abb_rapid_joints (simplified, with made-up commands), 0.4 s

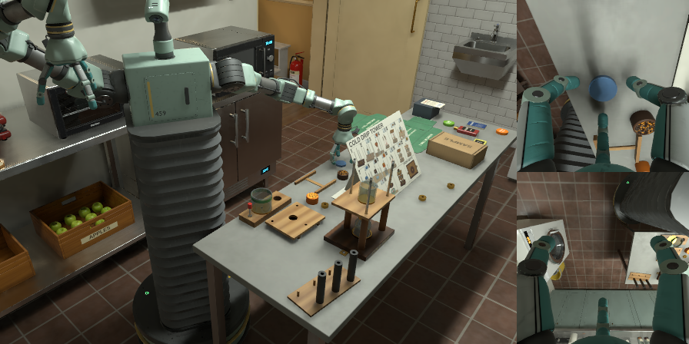R joints -30 134 68 99 -98 136 91, 364 -267 606, 0 0 -100, 0 100 0, 142, tips 0 -82 147, 71 41 147, -71 41 147. L joints 127 134 -123 60 -135 88 -40, -47 750 33, 0 0 -100, 65 76 0, 77, tips 0 47 146, 41 -23 146, -40 -23 147. Torso joints 485. Base. Camera 1512 -150 1001, -82 26 -51, 31 95 -1
T_ROB_R: MoveAbsJ [-29.8,134.0,68.4,99.4,-97.6,136.3,90.8], v10, fine, tool0;
T_ROB_R: g_MoveTo 142.1;
T_ROB_R: Set_thumb [0.0,-81.8,146.7];
T_ROB_R: Set_index [70.7,40.8,146.7];
T_ROB_R: Set_middle [-70.7,40.8,146.7];
T_ROB_L: MoveAbsJ [126.9,133.8,-123.0,59.5,-135.3,87.9,-40.3], v10, fine, tool0;
T_ROB_L: g_MoveTo 77.3;
T_ROB_L: Set_thumb [0.0,46.9,146.4];
T_ROB_L: Set_index [40.6,-22.9,146.3];
T_ROB_L: Set_middle [-40.3,-23.1,146.6];
Set_torso [484.6];
Set_base [0.0,0.0,0.0];

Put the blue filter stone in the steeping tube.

T_ROB_L: MoveAbsJ [129.4,133.5,-125.1,56.4,-135.1,86.2,-41.7], v40, fine, tool0;
T_ROB_L: g_MoveTo 63.8;
T_ROB_L: Set_thumb [0.0,38.9,146.4];
T_ROB_L: Set_index [34.3,-19.7,146.3];
T_ROB_L: Set_middle [-33.9,-19.8,146.6];
Set_base [0.1,0.0,0.0];
